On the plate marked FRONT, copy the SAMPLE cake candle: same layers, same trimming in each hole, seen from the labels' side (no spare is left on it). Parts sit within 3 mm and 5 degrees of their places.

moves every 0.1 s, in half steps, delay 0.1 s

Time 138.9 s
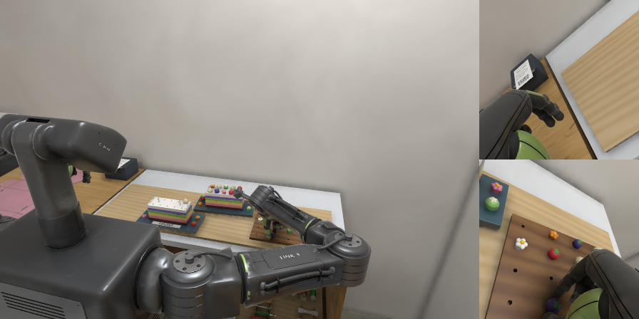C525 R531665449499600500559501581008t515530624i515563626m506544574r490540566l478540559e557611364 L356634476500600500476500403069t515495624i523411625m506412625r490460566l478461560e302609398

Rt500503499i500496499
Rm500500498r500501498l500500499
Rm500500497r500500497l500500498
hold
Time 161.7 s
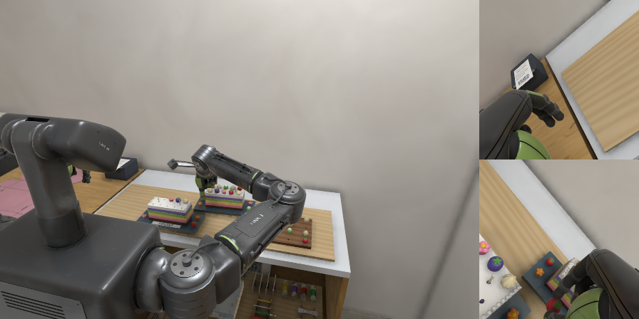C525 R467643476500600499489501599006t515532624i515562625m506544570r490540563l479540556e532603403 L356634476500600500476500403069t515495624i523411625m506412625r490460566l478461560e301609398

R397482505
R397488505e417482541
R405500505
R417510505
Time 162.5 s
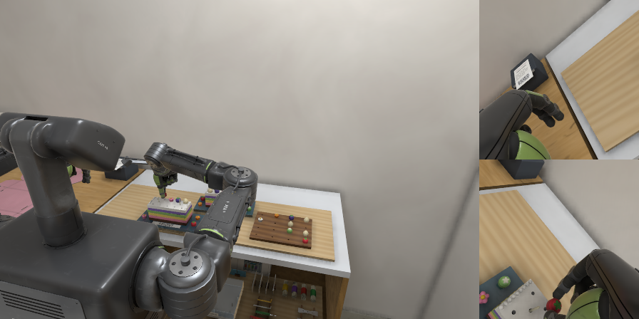C525 R433643479501600500489500599006t515532624i515562625m506544570r490540563l479540556e503601417 L356634476500600500476500403069t515495624i523411625m506412625r490460566l478461560e302608398

hold
hold
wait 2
R503498497
R505498497
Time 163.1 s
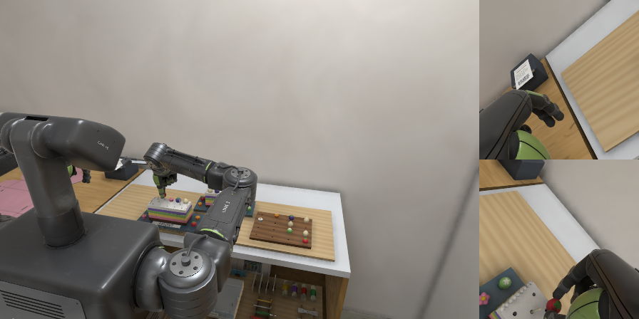C525 R433643479500600500489500599006t515532624i515562625m506544570r490540563l479540556e503601418 L356634476500600500476500403069t515495624i523411625m506412625r490460566l478461560e302608398

hold
hold
hold
R501498496500500498500
hold
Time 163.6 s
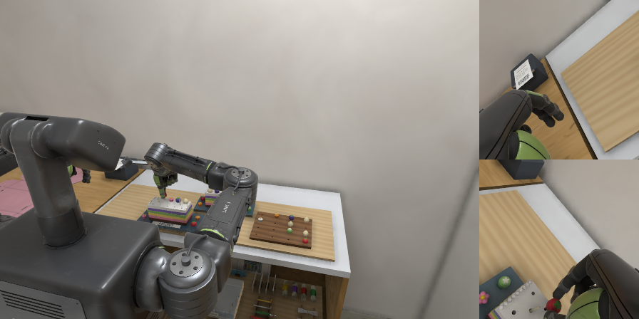C525 R434643479500600500489500599006t515532624i515562625m506544570r490540563l479540556e503601418 L356634476500600500476500403069t515495624i523411625m506412625r490460566l478461560e302608398

R500500498
R500504498
R502506498
R502506498
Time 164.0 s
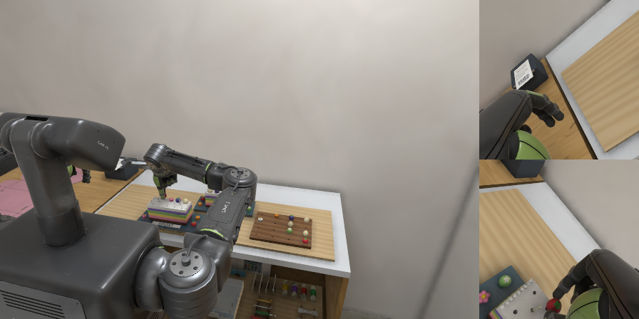C525 R433644479501600499489501599006t515532624i515562625m506544570r490540563l479540556e503601418 L356634476500600500476500403069t515495624i523411625m506412625r490460566l478461560e301608398

R502504498
R502504498
R502504498
R502506498
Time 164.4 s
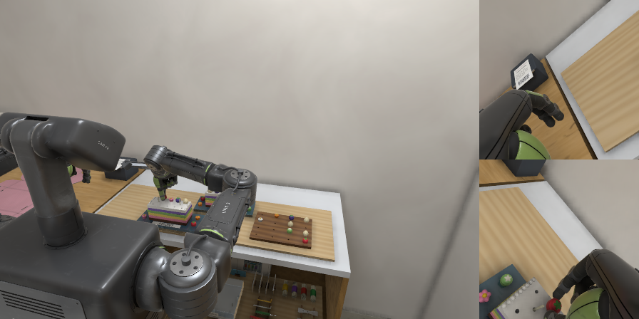C525 R433646479501600499489501599006t515532624i515562625m506544570r490540563l479540556e503602418 L356634476500600500476500403069t515495624i523411625m506412625r490460566l478461560e302608398

Rt500502500i500499500
R502500498t500499500i500499500
Rt500498500i500502500
Rt500497500i500503500
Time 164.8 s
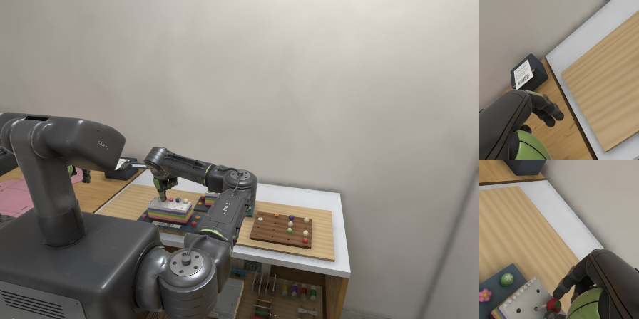C525 R433647479501600499489501599007t515531625i515562625m506544570r490540563l479540556e503603418 L356634476500600500476500403069t515495624i523411625m506412625r490460566l478461560e302608398

hold
Rt500498500m500500501r500500501l500500501
Rm500500502r500500502l500500502
hold
Rm500500502r500500502l500500502
Rm500500502
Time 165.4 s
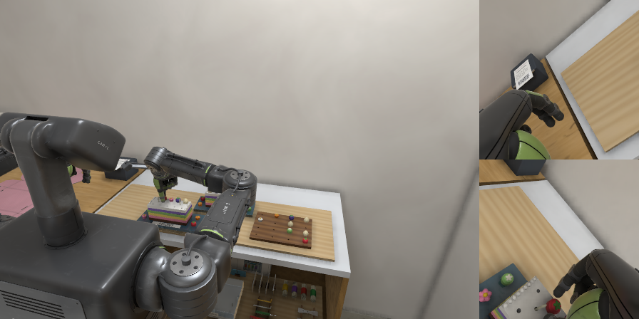C525 R433647479501600499489501599011t515528624i515566625m506543573r490540565l479539559e503603418 L356634476500600500476500403069t515495624i523411625m506412625r490460566l478461560e302608398

Ri499501500m500500502r500500501
Rr500500501
hold
R503490497
R503472497
R518460496500502502500
R540460495500504502500
